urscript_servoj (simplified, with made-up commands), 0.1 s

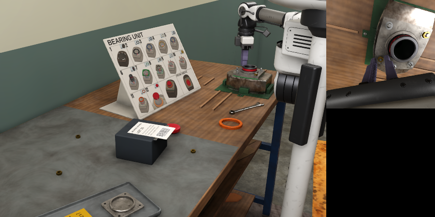R joints 73 103 -91 67 -77 94 126, 732 -390 951, 0 0 -100, -75 66 0, 19. Torso joints 580. Base. Camera -245 845 1360, 72 -58 -38, -63 -78 0
servoj([1.2655, 1.8023, -1.5955, 1.1742, -1.3525, 1.6416, 2.2033])
rq_move(210)
set_torso([0.580])
set_base([0.000, 0.000, 0.0000])

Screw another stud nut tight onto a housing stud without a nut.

servoj([1.2685, 1.7878, -1.5724, 1.1791, -1.3754, 1.6527, 1.7108])
set_base([0.000, 0.000, -0.0003])
